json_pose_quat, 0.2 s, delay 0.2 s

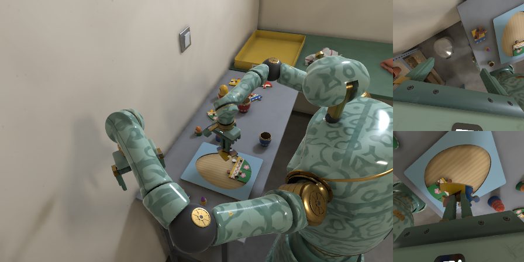R 465 26 133, 1 -1 -100, 98 -17 1, 12. L 520 398 309, 1 -1 -100, -48 -88 0, 110. Base. Camera 69 669 939, 47 -56 -68, -81 -59 -8
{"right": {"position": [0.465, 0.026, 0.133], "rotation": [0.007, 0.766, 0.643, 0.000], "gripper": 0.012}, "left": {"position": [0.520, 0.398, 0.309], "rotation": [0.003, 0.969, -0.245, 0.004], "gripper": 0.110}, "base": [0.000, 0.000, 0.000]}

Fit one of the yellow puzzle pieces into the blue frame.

{"right": {"position": [0.463, 0.100, 0.085], "rotation": [0.005, 0.580, 0.815, 0.006], "gripper": 0.000}, "left": {"rotation": [0.004, 0.969, -0.245, 0.004]}}
